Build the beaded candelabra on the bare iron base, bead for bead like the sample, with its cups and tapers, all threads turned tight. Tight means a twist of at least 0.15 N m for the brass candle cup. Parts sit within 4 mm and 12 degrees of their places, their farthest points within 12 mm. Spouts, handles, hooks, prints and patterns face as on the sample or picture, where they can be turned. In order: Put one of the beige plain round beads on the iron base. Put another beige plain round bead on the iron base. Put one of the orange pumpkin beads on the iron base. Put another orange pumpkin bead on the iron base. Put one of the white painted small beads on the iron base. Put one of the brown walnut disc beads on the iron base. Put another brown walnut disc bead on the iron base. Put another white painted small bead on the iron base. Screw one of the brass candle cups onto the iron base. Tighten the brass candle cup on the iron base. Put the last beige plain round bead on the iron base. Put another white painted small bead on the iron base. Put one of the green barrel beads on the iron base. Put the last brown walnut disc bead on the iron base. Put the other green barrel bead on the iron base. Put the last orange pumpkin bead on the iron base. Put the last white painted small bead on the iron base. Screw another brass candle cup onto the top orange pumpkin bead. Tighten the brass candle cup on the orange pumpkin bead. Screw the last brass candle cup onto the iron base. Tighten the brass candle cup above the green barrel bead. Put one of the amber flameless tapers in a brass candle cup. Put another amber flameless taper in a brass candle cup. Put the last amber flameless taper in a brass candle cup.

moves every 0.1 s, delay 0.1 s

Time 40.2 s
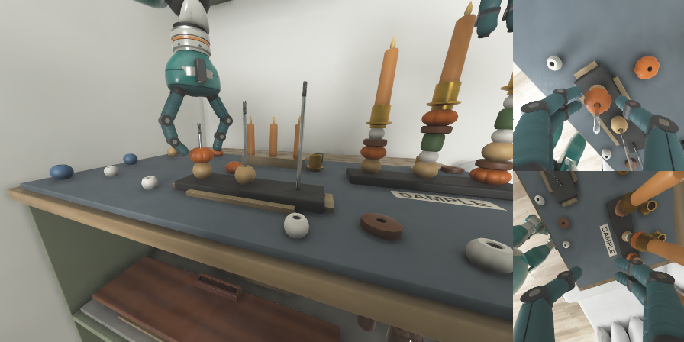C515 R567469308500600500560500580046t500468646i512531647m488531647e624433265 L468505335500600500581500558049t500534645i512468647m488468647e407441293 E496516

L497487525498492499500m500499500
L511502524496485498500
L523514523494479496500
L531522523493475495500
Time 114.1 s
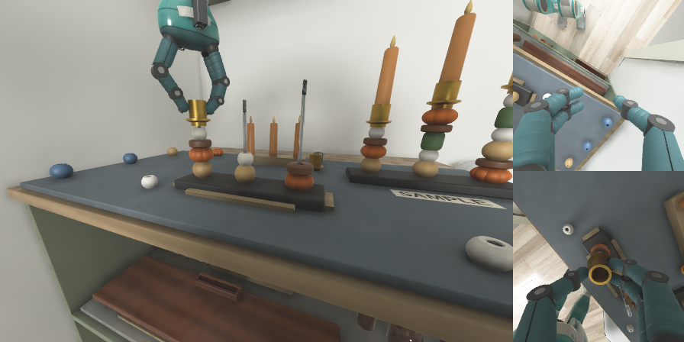C515 R472492330498600498562502579027t500477644i512523646m488520646e543437308 L407485299500600500402500482042t500530646i512471646m488471647e366439238 E496516

R500500500500446500500t500499502i500500501m500502501
R500501500500451500500t500501502i500497501e499504501
R500500500500460500500t500502502
R500499500501475500500t500504500i500496500
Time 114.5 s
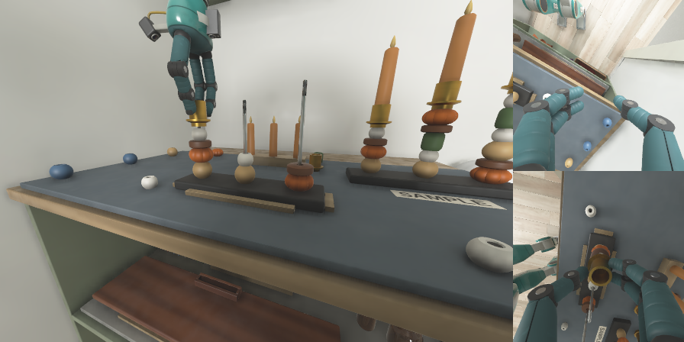C515 R472492330499600498496502600027t500478646i512521647m488522647e543438308 L407485299500600500402500482042t500530646i512471646m488471647e366439238 E496516

R500500500500491500500t500506500i500499500
R500500500500510500500t500506500i500501500
R500501500500526500500t500504499i500496499m500496499
R500501500500539500500t500515493i500486495m500486495
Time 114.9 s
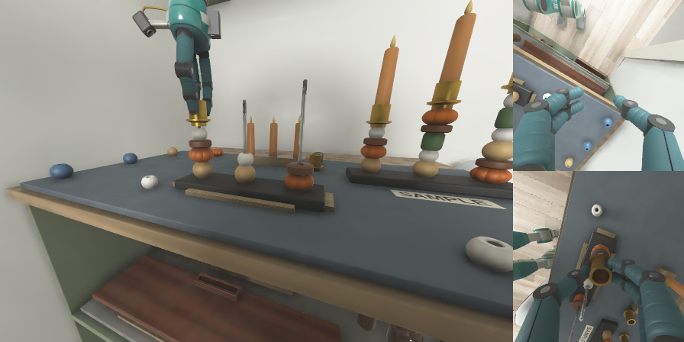C515 R472492330499600498505502600024t500481646i512521647m488522647e543438308 L407485299500600500402500482042t500530646i512471646m488471647e366439238 E496516

R500501500500548500500t500526486i500476491m500477491
R500500500500551500500t500531482i500473488m500474489
R500500500499552500500
R500500500499553500500e500489495
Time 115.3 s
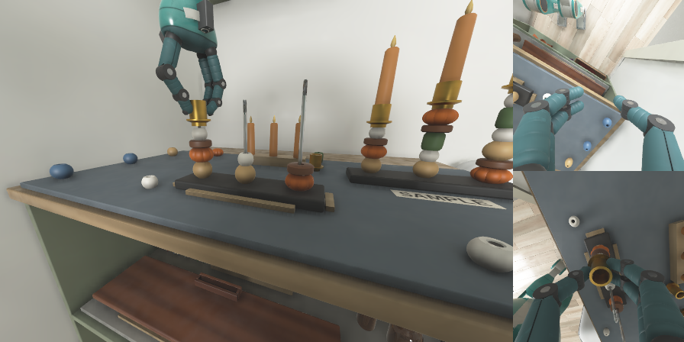C515 R471492331498600499570502571019t500483645i512519646m488519646e543436307 L407485299500600500402500482042t500530646i512471646m488471647e366439238 E496516

R500500499500553500500i500474489
R501500499500553500500
R501500499499553500500
R501500499499553500500
